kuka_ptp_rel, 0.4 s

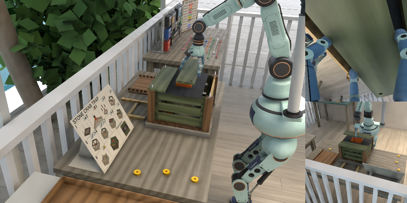R joints 0 10 110 0 53 59, 424 0 330, 0 1 -100, 51 -86 0, 109, tips 0 -58 149, 71 40 147, -44 18 147. Torso joints 287. Base. Camera 248 1580 951, 23 -85 -47, -96 -27 3

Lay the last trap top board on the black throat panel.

PTP_REL {A1 0.42, A2 -10.63, A3 17.51, A4 0.23, A5 -6.74, A6 -1.13}
GRIP(94.1)
